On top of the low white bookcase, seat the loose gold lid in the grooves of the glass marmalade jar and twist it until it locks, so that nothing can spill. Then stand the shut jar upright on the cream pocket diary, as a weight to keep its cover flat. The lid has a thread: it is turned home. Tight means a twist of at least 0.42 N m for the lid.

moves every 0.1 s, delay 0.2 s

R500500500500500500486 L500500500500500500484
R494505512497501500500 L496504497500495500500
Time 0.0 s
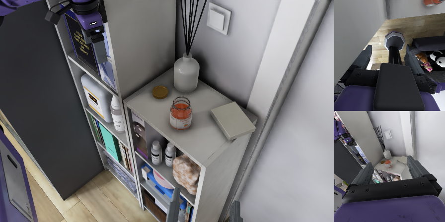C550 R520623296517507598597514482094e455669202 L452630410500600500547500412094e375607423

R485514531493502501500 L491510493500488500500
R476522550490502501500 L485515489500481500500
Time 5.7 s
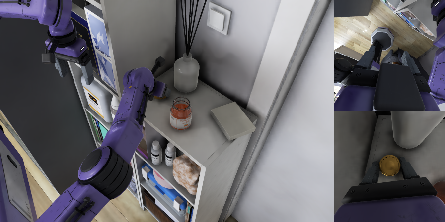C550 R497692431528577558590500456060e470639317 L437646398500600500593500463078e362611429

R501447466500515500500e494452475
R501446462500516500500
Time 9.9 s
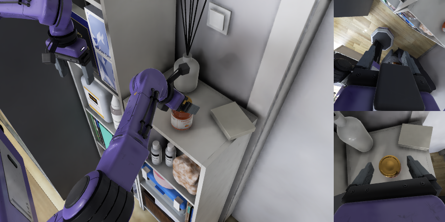C550 R517670396547576545570500428094e475615290 L438646398500600500593500463078e362611429

R502510502511497491500e499495490 L514503497
R503514503515496487500 L520504497
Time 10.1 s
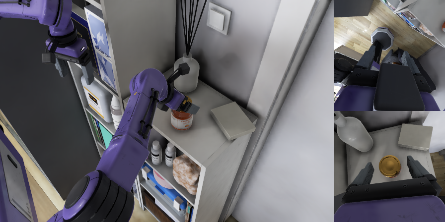C550 R517670396547576545570500428094e475615290 L438646398500600500593500463078e362611429

R503517503518495485500 L523505496
R502517503519494485500 L523505496
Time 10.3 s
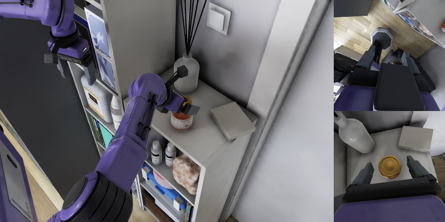C550 R517671396550571550571500429094e475615289 L440646398500600500593500463078e363610428

R500518502519493485500 L523505496
R499518503518493486500 L523505496500500500500
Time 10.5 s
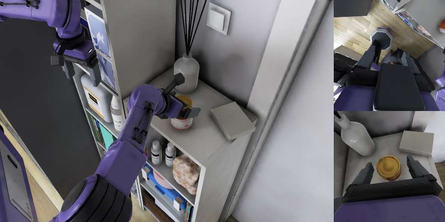C550 R518674397555561557572500431094e475614287 L443647397500600500593500463078e366610428

R498517503519493485500 L524505496
R500515504519493485500 L524506495
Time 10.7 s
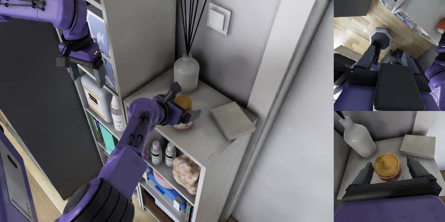C550 R519677397557551564575501433094e476614286 L447648397500600500593500463078e369609427

R501514505519494485500 L524506496e522500497
R502512507518494486500 L523506496
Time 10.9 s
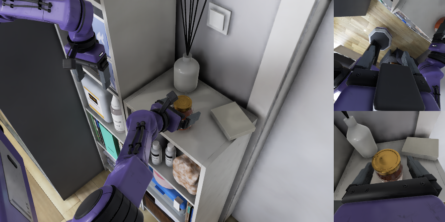C550 R518679397558541570577500436094e479618284 L450649396500600500593500463078e373608426

R502512507516495488500 L522505496
R502508506 L516504498
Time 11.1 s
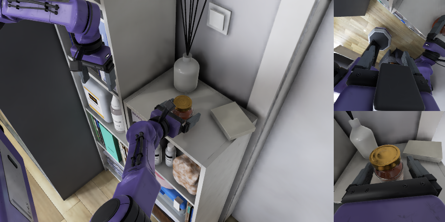C550 R519682398559529576579500439094e484624283 L454649395500600500593500463078e376608425

R501504504507498495500
hold
